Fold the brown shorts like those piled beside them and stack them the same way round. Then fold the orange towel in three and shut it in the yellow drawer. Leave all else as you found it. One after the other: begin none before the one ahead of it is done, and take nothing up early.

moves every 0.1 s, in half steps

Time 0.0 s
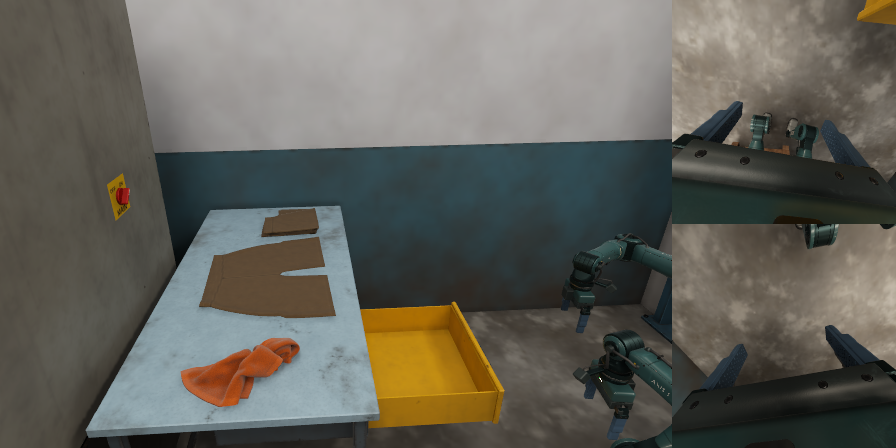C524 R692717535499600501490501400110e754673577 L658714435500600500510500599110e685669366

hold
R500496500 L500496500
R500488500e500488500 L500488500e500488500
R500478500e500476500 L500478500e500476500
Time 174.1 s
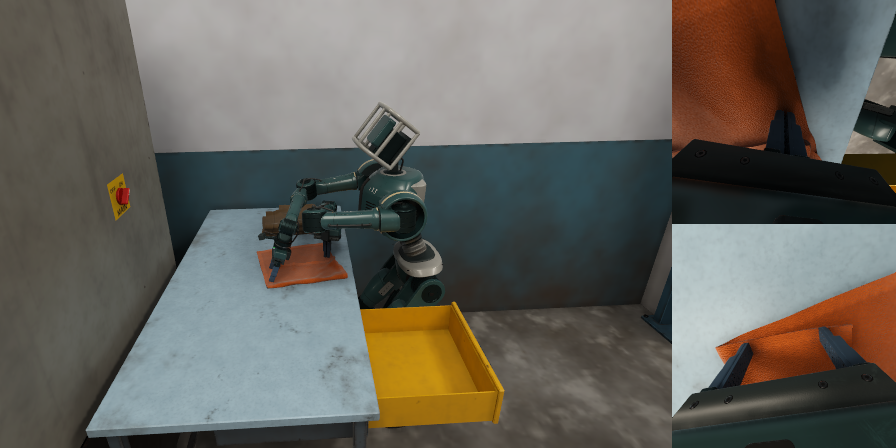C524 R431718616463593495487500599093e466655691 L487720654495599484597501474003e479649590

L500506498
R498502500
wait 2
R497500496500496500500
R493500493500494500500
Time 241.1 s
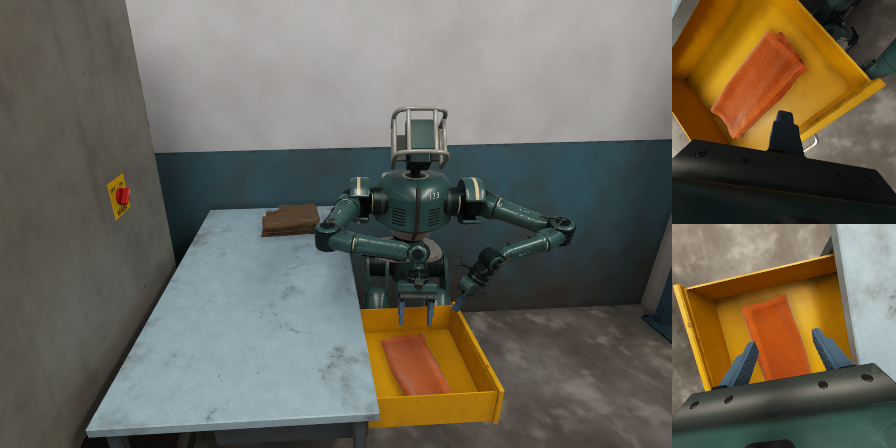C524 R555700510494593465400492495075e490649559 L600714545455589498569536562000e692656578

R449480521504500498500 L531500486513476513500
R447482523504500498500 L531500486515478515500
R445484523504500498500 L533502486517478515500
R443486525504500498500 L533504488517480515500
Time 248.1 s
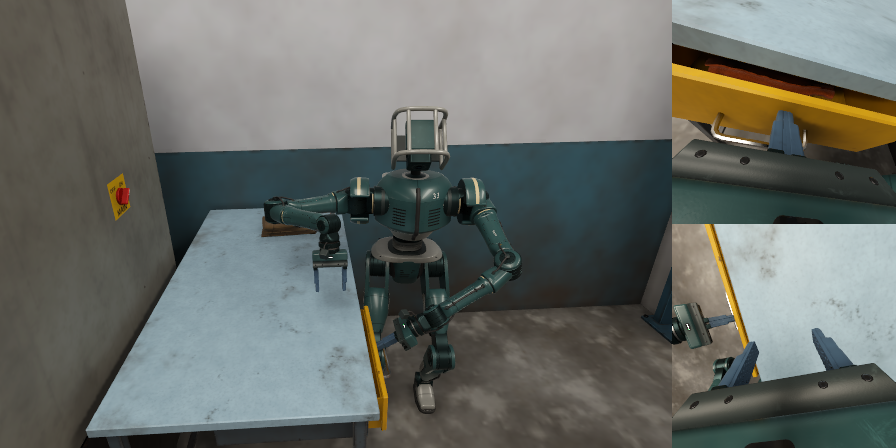C524 R493688539501597476400500495075e443646608 L532738527416553495494500600000e640675554

L479498511
L479498511
L479498511
L478498509
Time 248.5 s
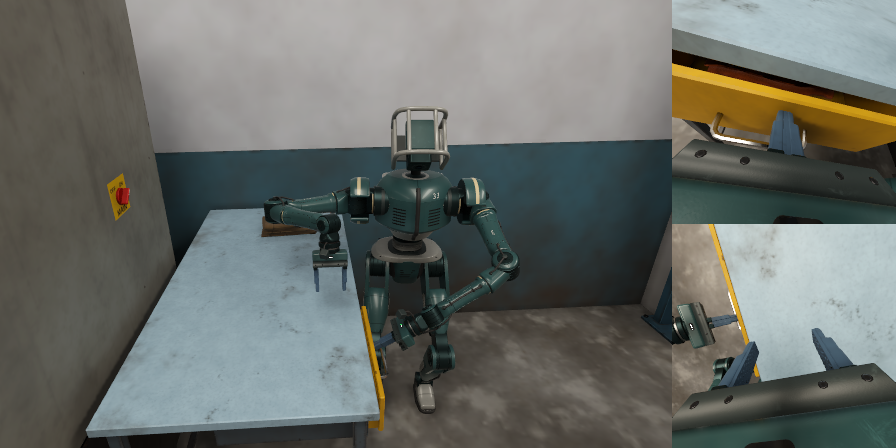C524 R493688539501597476400500495075e443646608 L530738527415553495494500600000e638675554

L480498509
L480498509
L480498509
L478498509
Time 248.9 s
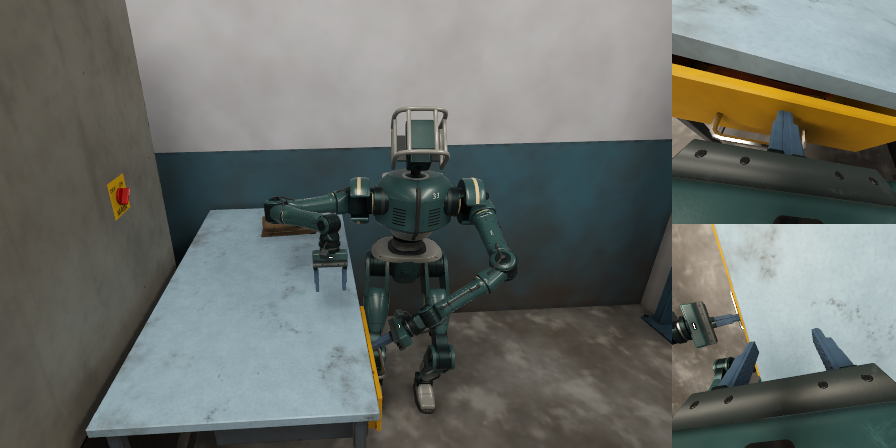C524 R493688539501597476400500495075e443646608 L528738527415553495494500600000e637676554

L478498509
L478498509
L480498509
L480498509
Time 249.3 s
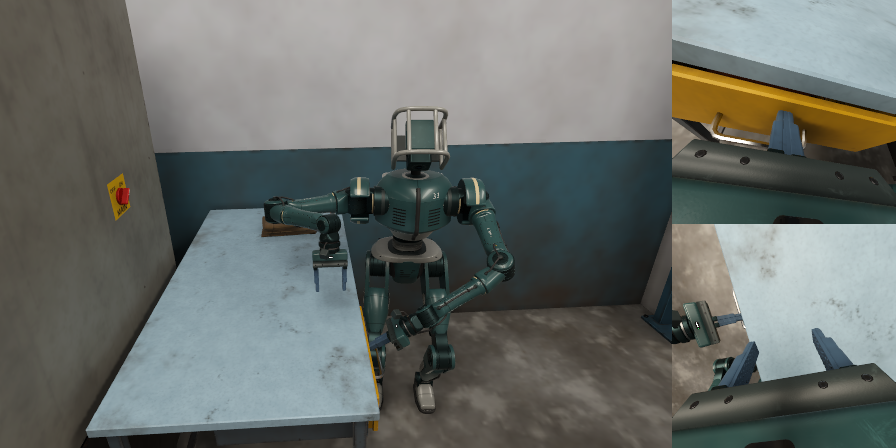C524 R493688539501597476400500495075e443646608 L525738527415553495494500600000e635676554

L478498509
L478498509
L480498509
L480498509
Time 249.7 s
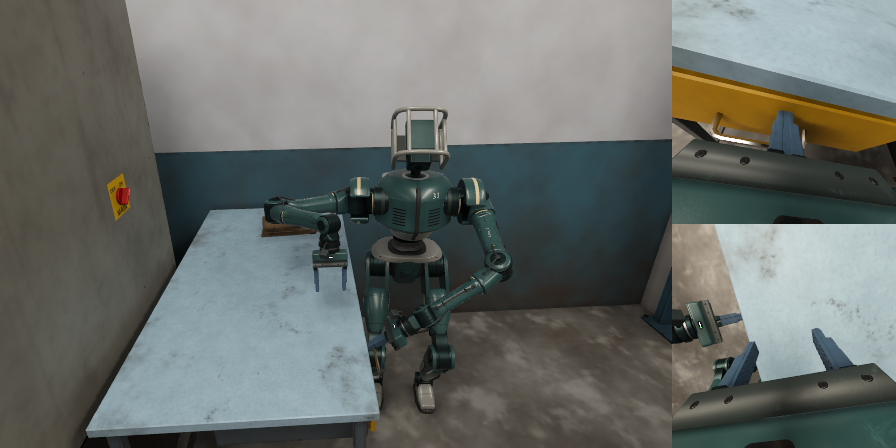C524 R493688539501597476400500495075e443646608 L524738527415553495494500600000e633676554

L478498509
L478498509
L478498509
L474498509
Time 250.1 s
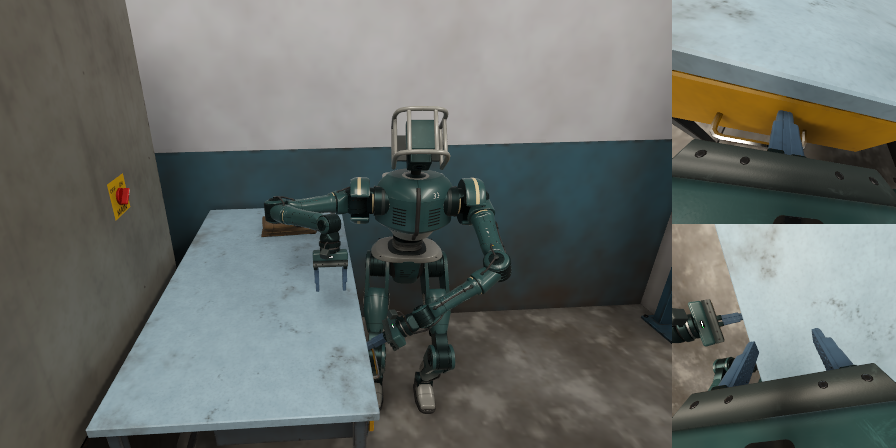C524 R493688539501597476400499495075e443646608 L523738527416553495494500600000e632676554

L498500500500500500500
hold
hold
hold
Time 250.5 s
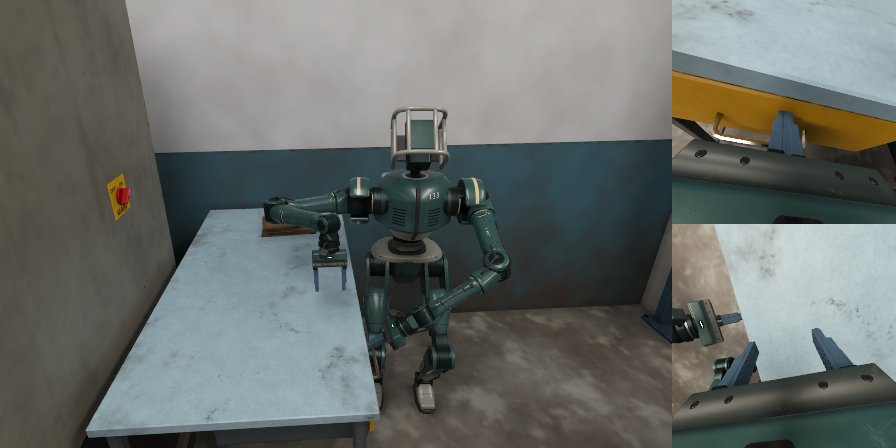C524 R492688539501597476400500495075e443646608 L523737527416554495494500600000e632676554

hold
hold
L516498501500500500540
L536494502500500500540
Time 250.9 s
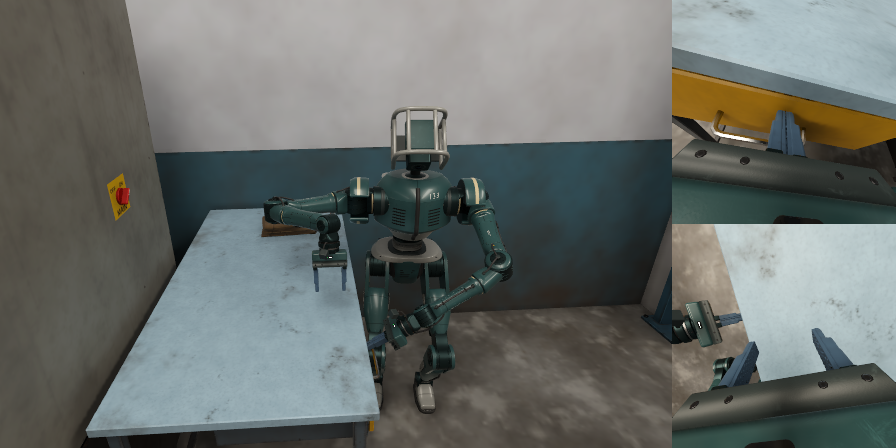C524 R492688539501597476400500495075e443646608 L525737527416554495494500600005e633676554

L556488501500500500540
L566482504500500500540
L570474506500500494540
L567468510501502490540e549428487
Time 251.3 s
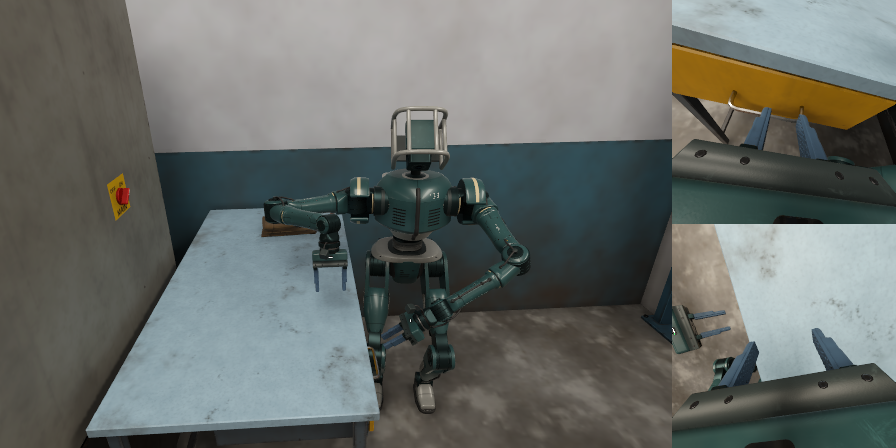C524 R493688539501597476400500495075e443646608 L539732528417556495494500600041e646670553

L563462513501502488540
L561458515501502488540
L559452517501502488540
L557450521501500488540
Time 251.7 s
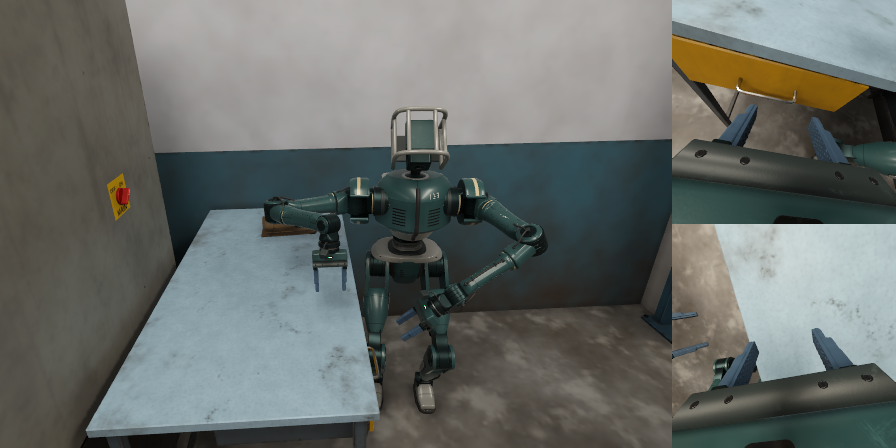C524 R493688539501597476400500495075e443646608 L551724531422562496495500600072e655651552

L557450521499500486538
L557452519501502486500
L555454519501502484500e521416521
L555454521501502484500e515412525
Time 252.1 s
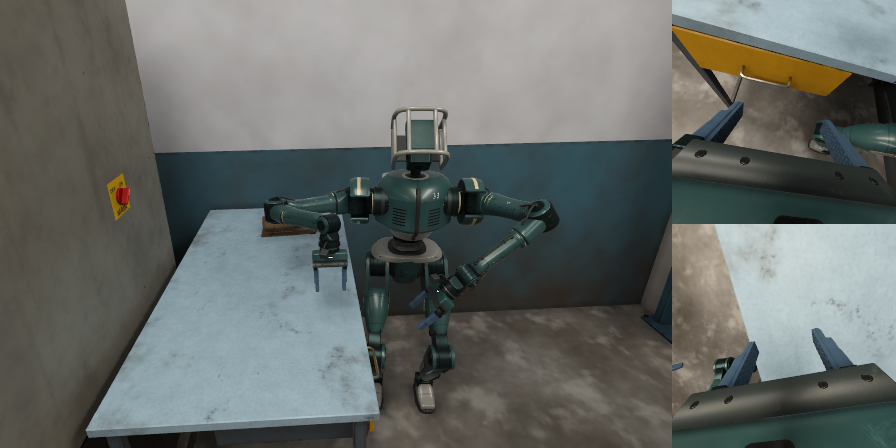C524 R493688539501597476400500495075e443646608 L565712536430571496495500600110e661632555

L555452523501500484500e522420533
L553454523501500484500e530438536
L541462518501500486500e528462530
L527474513499502490500e523482521
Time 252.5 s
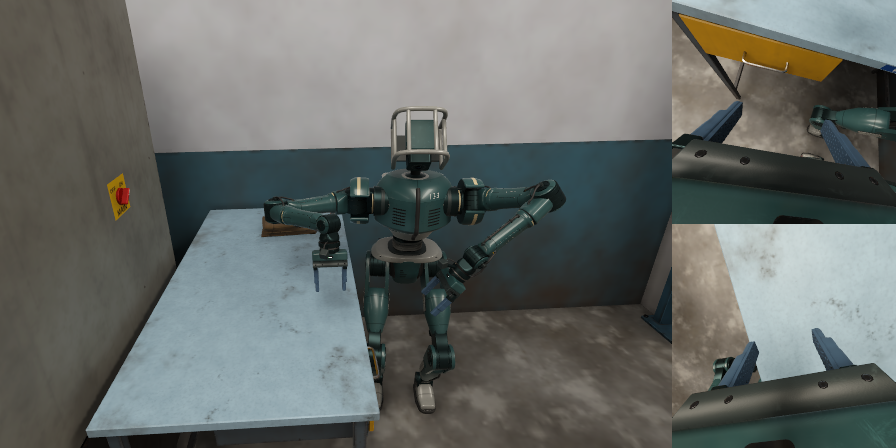C524 R493688539501597476400500495075e443646608 L574703540437577497494500600110e667618562

L512486507
L502496500500500498500
hold
L500500500
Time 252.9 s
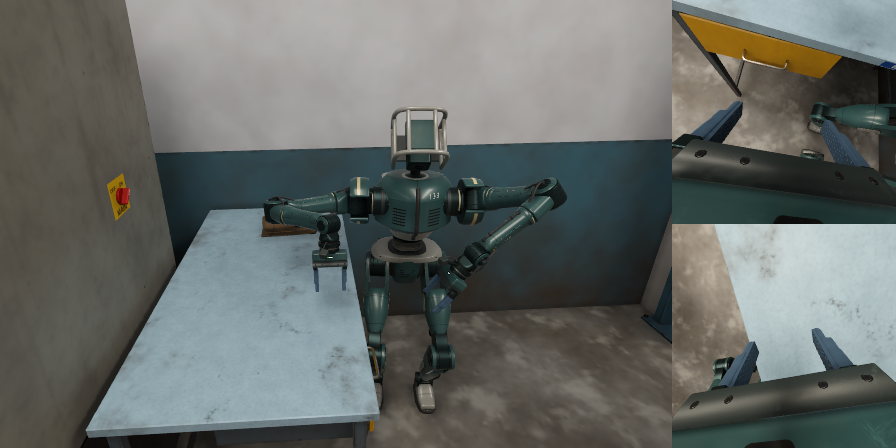C524 R493688539501597476400500495075e443646608 L576702541439579497495500600110e668617564

hold
L500500500
hold
hold
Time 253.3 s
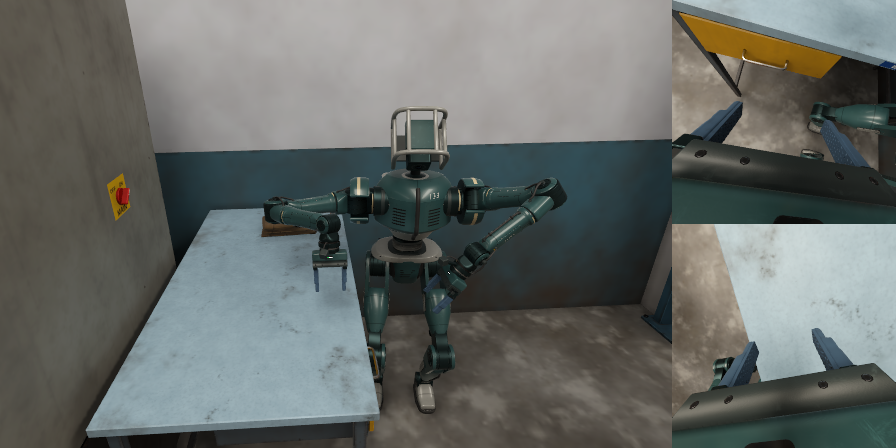C524 R493688539501597476400500495075e443646608 L576702541439579497495500600110e668617564

hold
hold
hold
hold
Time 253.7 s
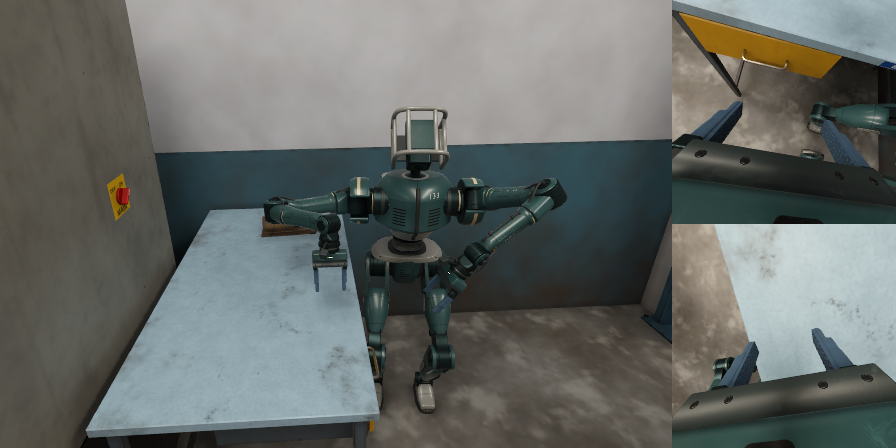C524 R493688539501597476400500495075e443646608 L576702541439579497495500600110e668617564

done
